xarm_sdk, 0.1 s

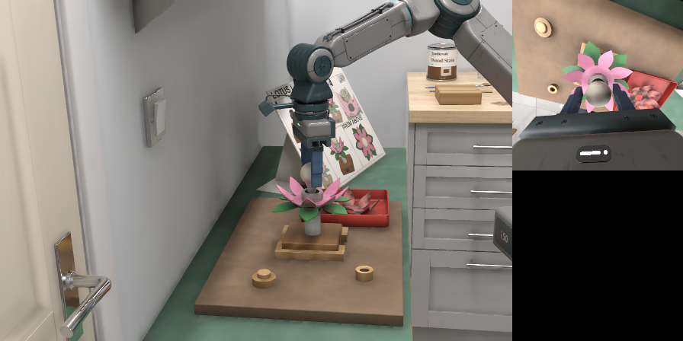R 576 -71 174, 0 0 -100, 9 -100 0, 56. Camera 821 1275 634, -9 -95 -31, -99 11 -4
arm.set_servo_cartesian([576.4, -71.3, 174.1, 179.8, 0.0, 5.1])
arm.set_gripper_position(436)

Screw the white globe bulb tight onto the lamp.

arm.set_servo_cartesian([576.1, -71.3, 173.5, 179.8, 0.0, 14.6])
